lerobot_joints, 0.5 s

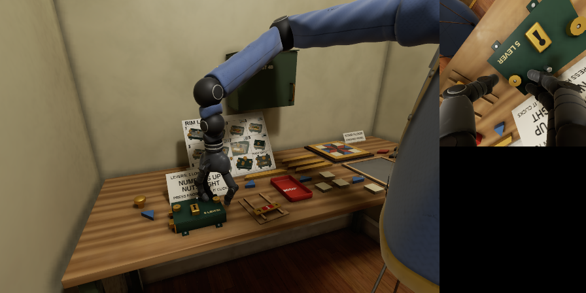R joints 95 22 -116 113 -66 -5 167, 633 -33 61, 0 -1 -100, 98 21 0, 56, tips 0 -40 177, 15 39 178, -15 38 178. Torso joints 725. Base. Camera 160 427 484, 66 -68 -34, -73 -68 -5
{"j1.pos": 95.0, "j2.pos": 22.1, "j3.pos": -116.4, "j4.pos": 112.8, "j5.pos": -66.1, "j6.pos": -5.4, "j7.pos": 166.6, "grip.pos": 37, "thumb_x.pos": 0.0, "thumb_y.pos": -39.7, "thumb_z.pos": 176.8, "index_x.pos": 15.2, "index_y.pos": 38.5, "index_z.pos": 178.1, "middle_x.pos": -15.2, "middle_y.pos": 38.4, "middle_z.pos": 178.1, "t1.pos": 725.0, "forward.pos": 0.0, "left.pos": 0.0, "turn_left.pos": 0.0}

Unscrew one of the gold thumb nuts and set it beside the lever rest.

{"j1.pos": 95.0, "j2.pos": 22.2, "j3.pos": -116.4, "j4.pos": 112.8, "j5.pos": -66.1, "j6.pos": -5.5, "j7.pos": 166.5, "grip.pos": 29, "thumb_x.pos": 0.0, "thumb_y.pos": -34.2, "thumb_z.pos": 176.2, "index_x.pos": 15.2, "index_y.pos": 33.4, "index_z.pos": 178.2, "middle_x.pos": -15.2, "middle_y.pos": 33.4, "middle_z.pos": 178.4, "t1.pos": 724.8, "forward.pos": 0.0, "left.pos": 0.0, "turn_left.pos": 0.0}
